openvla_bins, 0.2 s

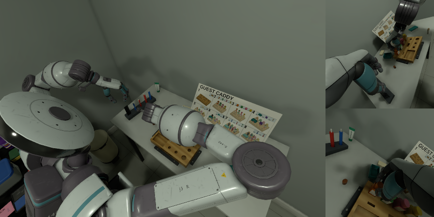R 29 83 906, 11 65 75, 61 -64 47, 18, tips 21 39 152, 34 77 154, 9 78 154. L -259 -56 876, 14 65 74, -96 28 -7, 38, tips 22 -29 153, 33 -87 155, 9 -87 155. Camera 1634, -13 -65 -74

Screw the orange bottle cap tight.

129 128 128 137 175 181 6 128 128 128 128 128 128 128 128 128 128 128 128 128 128 128 81 128 128 128 128 128 128 128 128 128
